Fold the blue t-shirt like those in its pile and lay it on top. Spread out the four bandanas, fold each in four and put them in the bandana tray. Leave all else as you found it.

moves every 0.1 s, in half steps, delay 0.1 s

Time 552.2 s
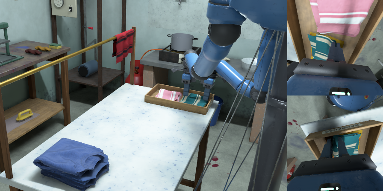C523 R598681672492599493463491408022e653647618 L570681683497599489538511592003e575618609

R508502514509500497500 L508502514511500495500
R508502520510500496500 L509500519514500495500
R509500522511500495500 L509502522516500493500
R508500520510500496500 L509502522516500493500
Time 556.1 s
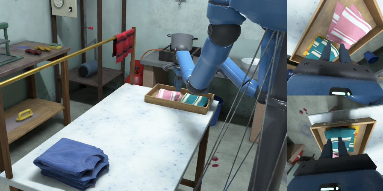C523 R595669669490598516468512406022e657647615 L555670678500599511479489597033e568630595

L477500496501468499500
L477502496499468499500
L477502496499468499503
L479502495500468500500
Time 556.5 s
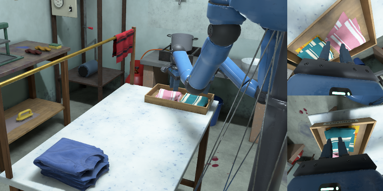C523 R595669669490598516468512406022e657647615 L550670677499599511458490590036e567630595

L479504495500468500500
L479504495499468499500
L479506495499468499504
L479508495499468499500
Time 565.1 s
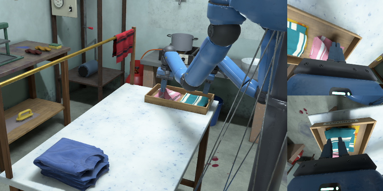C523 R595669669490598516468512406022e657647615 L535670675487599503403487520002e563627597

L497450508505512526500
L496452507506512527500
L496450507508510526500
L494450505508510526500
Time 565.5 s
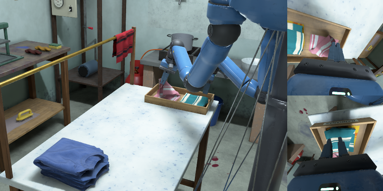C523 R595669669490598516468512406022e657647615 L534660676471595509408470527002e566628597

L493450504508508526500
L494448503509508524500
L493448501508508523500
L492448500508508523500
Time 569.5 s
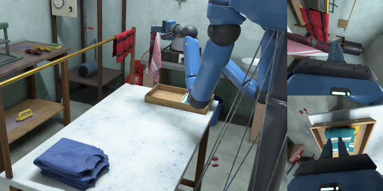C523 R595669669490598516468512406022e657647615 L515581664427507568495400505002e569640577

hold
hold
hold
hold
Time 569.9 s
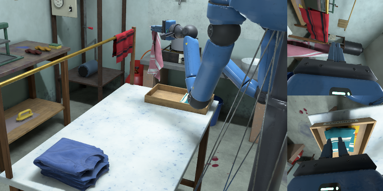C523 R595669669490598516468512406022e657647615 L515581664427507568495400505002e569640577

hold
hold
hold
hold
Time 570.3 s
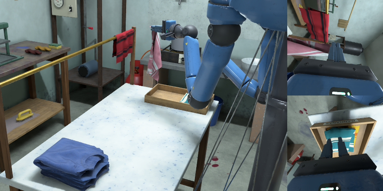C523 R595669669490598516468512406022e657647615 L515581664427507568495400505002e569640577

B500500505
B500502519
B499504536
B499505549
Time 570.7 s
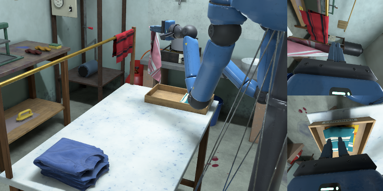C523 R593669668489598515470512405022e656647616 L513581662425507566495400505002e568640575

R497498497 B499505559
B498506563
B498506563
B499505558
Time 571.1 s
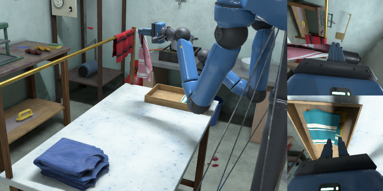C523 R574669658487598513487512402022e646647618 L496581638415507552494400503002e567640562

B499504548
B499503533
B499501516
hold
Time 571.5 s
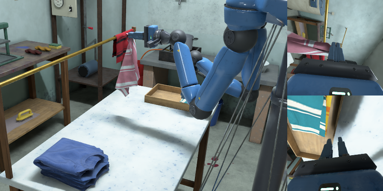C523 R561669647485598512501512401022e637647618 L487581615408507539493400502002e567640552

hold
hold
hold
hold
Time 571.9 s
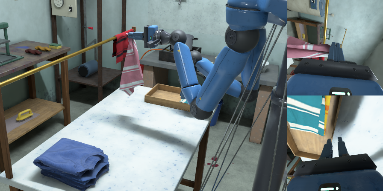C523 R561669647485598511502512401022e637647618 L487581615408507538494400503002e568640551

hold
hold
hold
hold
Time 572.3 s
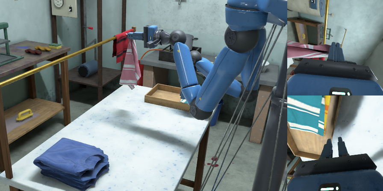C523 R560669647485598511502512401022e637647618 L487581615408507538494400502002e568640551

hold
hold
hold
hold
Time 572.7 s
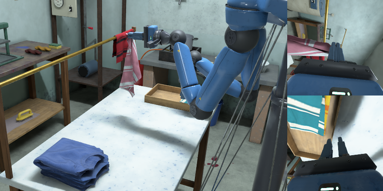C523 R561669647485598511502512401022e637647618 L487581615408507538494400502002e568640551

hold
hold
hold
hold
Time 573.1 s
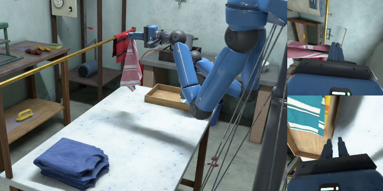C523 R561669647485598511502512401022e637647618 L487581615408507538494400503002e568640551

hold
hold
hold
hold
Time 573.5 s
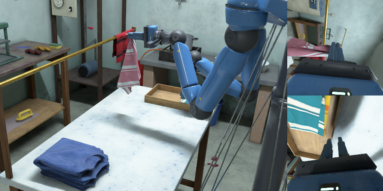C523 R561669647485598511502512401022e637647618 L487581615408507538494400503002e568640551

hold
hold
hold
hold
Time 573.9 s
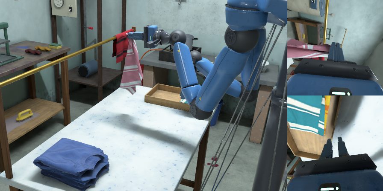C523 R561669647485598511502512401022e637647618 L487581615408507538494400503002e568640551

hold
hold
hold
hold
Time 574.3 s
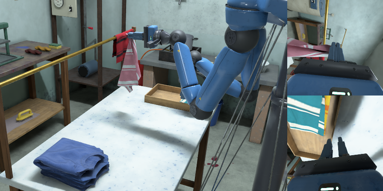C523 R561669647485598511502512401022e637647618 L487581615408507538494400503002e568640551

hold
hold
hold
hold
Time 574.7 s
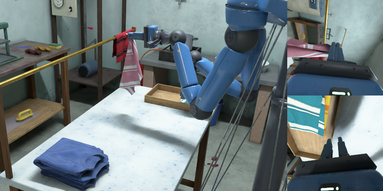C523 R561669647485598511502512401022e637647618 L487581615408507538494400503002e568640551

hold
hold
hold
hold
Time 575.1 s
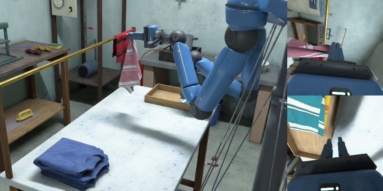C523 R561669647485598511502512401022e637647618 L487581615408507538494400503002e568640551

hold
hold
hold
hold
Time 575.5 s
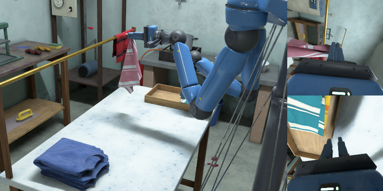C523 R561669647485598511502512401022e637647618 L487581615408507538494400503002e568640551

R497494499498498505503 L502500499500502500500
R492486497496494510505 L501500497500506500500
R485476495495492515500 L500500496501510497500
R477470492494490522510 L500500496501512497500
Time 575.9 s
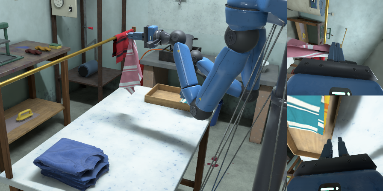C523 R559667647480598509504510401022e638647617 L487581615409507541493400503002e567640550

R475466491492486527500 L501500493499514498500
R472462490492484527504 L502500495499516498500
R469462489492484527500 L502502495499516498500
R467464488492484527505 L501502493499516498500
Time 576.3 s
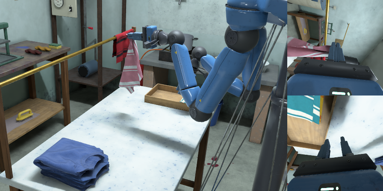C523 R553659645460592500514506401036e639647616 L487581613415509551492400504002e566641547

R464466487492484527500 L501500493500516500500
R464466487492484527505 L502500495500516500500
R464468487492484527500 L502500495500516500500
R461470486491484525500 L501502493500514500500
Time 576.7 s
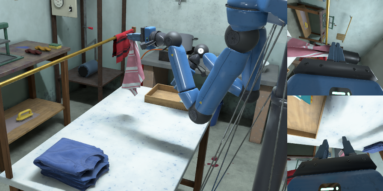C523 R546652642445583490524504403046e638647616 L488581612421510560492400505002e565642544

R461470486491484525500 L501502493498514501500
R459470485491482525500 L502500495498516501500
R458474483490482524500 L502500495500516500500
R456474484490484524500 L501502493501516502500
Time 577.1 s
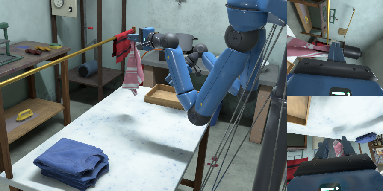C523 R538646639432570477536503407046e635647617 L488582611428510569492401507002e564642541

R455474482489484524500 L501502493501516502500
R455476480488484522500 L502500495501516502500
R453478481487484521500 L502500495501516502500
R453478481485484521500 L502500495503514501500
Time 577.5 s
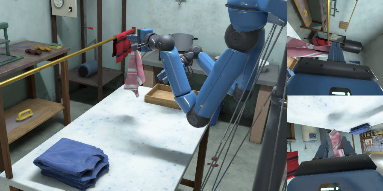C523 R527640635425554462547503412046e631647620 L488582609437509577494400507002e563642538

R455480482484486520500 L502500495503514501500
R461486484487488514500 L502500495503512501500
R471490488489492511500 L500500496503508501500
R482492493492494508500 L501500497500506500500
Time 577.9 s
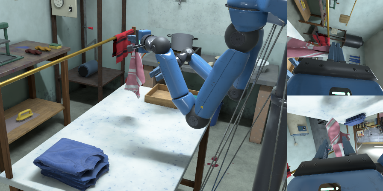C523 R517636631424539448556500417046e624647623 L489582608445507583496400506002e562642536

R491496495 L502500499500504500500
hold
hold
hold
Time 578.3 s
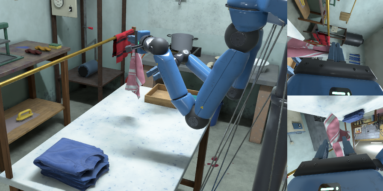C523 R515635630424535445558500419046e623647624 L489583608448507585496400506002e561642535

hold
R500498500498498501500 L502498499500502500500
R499496498499494503500 L502498499500506500500
R499492498499492503500 L500500500500512500500
R499492498497490503497 L498500501500516500500
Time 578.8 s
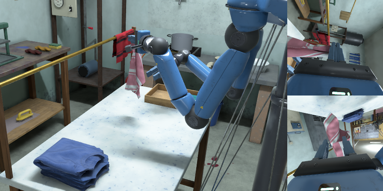C523 R515635629425534443560500420046e622647625 L489582608450507586496400506002e561642535

R498492496495486504500 L499500498500518500500
R498490494495484504500 L502500499500522500500
R498488494494484502500 L500500500500522500500
R498488494494484502500 L500498500501522502500
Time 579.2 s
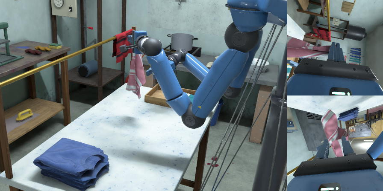C523 R514633629430530435568499426043e618646628 L489583608463507592497400507002e556641534

R498488496495482504500 L500498500500522500500
R498488496495482504497 L500498500500522500500
R498488494495484504500 L500500500500522500500
R498488494493484505500 L500500500500522500500
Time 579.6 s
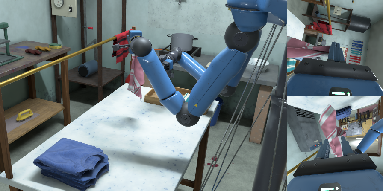C523 R514631628438525425577498436040e612645631 L489582608479507597498400507002e551639534

R498488496493484505500 L500500500500522500500
R498488496495484504500 L500500500500522500500
R498490496495484504500 L502500499500522500500
R498488496495484504497 L502498499500522500500
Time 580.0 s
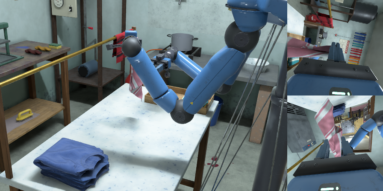C523 R513628627449519416585499448040e606643635 L489582608498507600500400507002e543635534

R498488496495486504500 L500500500500520500500
R498490496497488503500 L500500500500516500500
R498494496497490503500 L500498500500512500500
R499494498498494501500 L500498500500508500500
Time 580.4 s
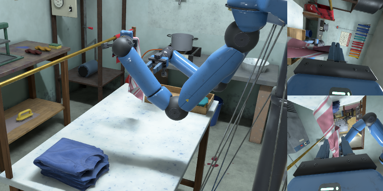C523 R513626626456515411590500456040e603642637 L489582608511507599500400507002e539633534

R501498497500496500500
hold
L502500499
hold
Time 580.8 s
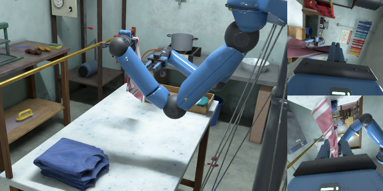C523 R513625625459514410591500459037e601641638 L489582608514507599501400507002e538632534

hold
hold
hold
hold
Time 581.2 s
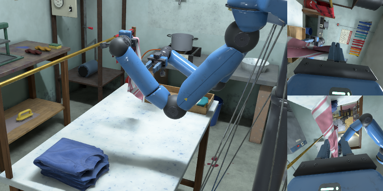C523 R513625625459514410591500459037e601641638 L489582608514507599501400507002e538632534

hold
hold
hold
hold
